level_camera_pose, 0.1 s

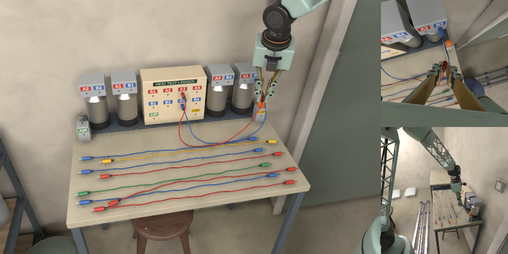R 294 650 989, 6 98 21, 98 -1 -20, 12. Base. Camera 847, 2 63 77, 100 -4 0
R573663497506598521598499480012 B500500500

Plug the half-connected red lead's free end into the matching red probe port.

R569661502501597523600500496000
